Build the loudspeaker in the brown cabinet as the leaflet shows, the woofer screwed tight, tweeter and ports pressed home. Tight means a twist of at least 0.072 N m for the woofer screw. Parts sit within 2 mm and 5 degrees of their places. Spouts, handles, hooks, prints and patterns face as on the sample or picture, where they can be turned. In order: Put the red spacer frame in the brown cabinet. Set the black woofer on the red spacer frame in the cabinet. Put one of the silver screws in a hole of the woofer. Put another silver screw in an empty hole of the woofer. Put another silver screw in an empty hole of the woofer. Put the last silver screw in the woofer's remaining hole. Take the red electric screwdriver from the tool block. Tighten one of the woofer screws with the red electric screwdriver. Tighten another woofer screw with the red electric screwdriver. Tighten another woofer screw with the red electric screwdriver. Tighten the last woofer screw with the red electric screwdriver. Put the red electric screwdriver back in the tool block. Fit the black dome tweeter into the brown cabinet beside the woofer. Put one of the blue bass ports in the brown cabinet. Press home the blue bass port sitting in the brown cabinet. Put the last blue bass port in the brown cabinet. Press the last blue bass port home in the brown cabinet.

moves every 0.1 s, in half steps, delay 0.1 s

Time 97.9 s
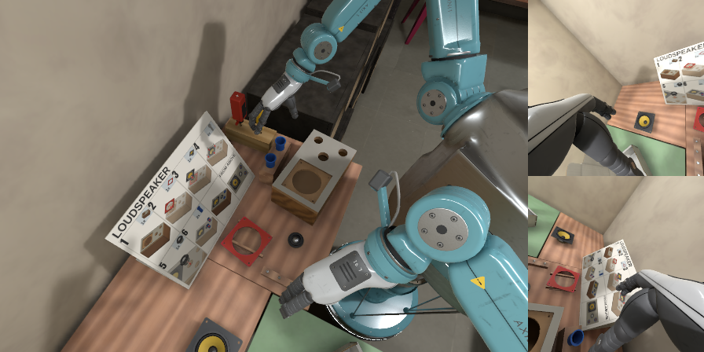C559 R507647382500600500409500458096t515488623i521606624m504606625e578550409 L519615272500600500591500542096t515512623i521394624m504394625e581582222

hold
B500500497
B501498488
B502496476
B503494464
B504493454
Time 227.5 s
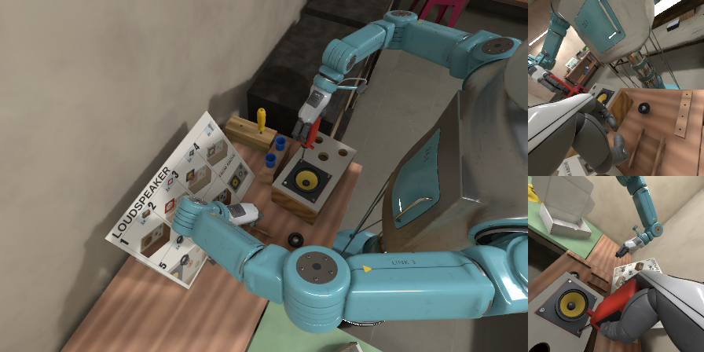C559 R531664384498600496431496428036t514519624i521569625m504570625e599628453 L486681319500600500416500446005t517467607i518439608m506456574e516608270

R499498503
hold
Rt509536488m500482492
hold
hold
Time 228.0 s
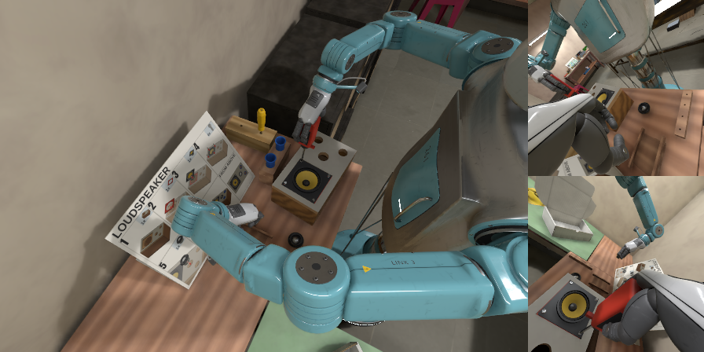C559 R532664384500600495433496426036t510520623i521569625m505572625e599628453 L486681319500600500416500446005t517467607i518439608m506456574e516608270

R497498503503492503500t511536488m500482493
R499496503502476504500
R498496501501466502500
R499494498500462500500
R499494498502464499500
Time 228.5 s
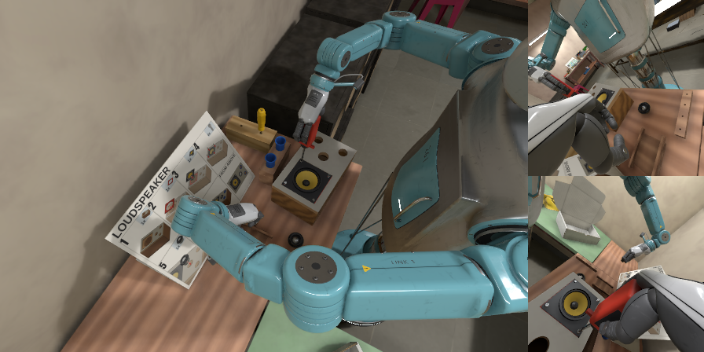C559 R531664385499600496444496417036t516519624i520570625m504570625e598628453 L486681319500600500416500446005t517467607i518439608m506456574e516608270

R499494498502466499500
R501494497499468498500
R502494499499470498500
R500490500500476500500t502537487m501486494
R498486501500482500500
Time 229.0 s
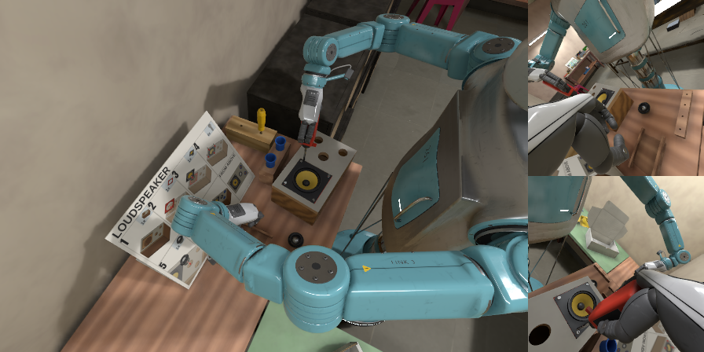C559 R531663384501600496471496404035t518519624i520570625m504569625e592628450 L486681319500600500416500446005t517467607i518439608m506456574e516608270

R499482498500490500500
R498478496t501537487
R489476485502506499500
R478476470500514500500
R462484449501522502500
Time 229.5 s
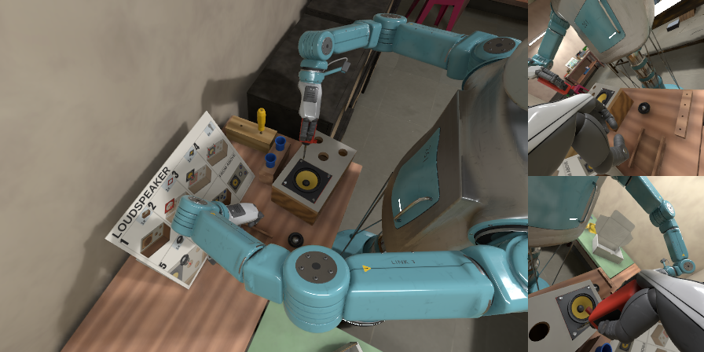C559 R530658383501600496478497402035t517519624i520570625m504569625e589626448 L486681319500600500416500446005t517467607i518439608m506456574e516608270

R449490435501528502500e455492468
R448496431501530502500e452490462
R453500438501528502500t501537487e458494464
R464502455501520502500e470498472
R478502470499514503500
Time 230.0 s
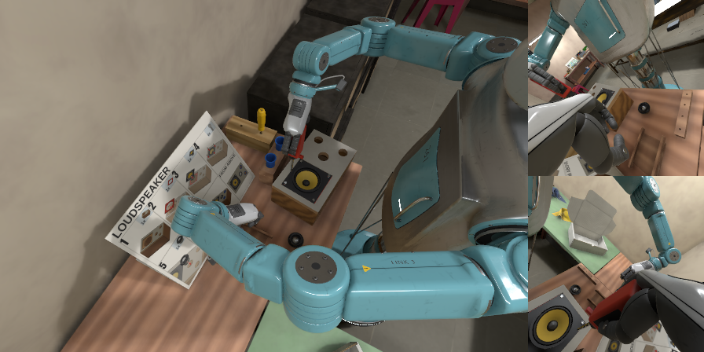C559 R519656368499600497457497410035t517519624i520570625m504569625e578624440 L486681319500600500416500446005t517467607i518439608m506456574e516608270

R490500487
R498500495
hold
hold
hold
R504506498
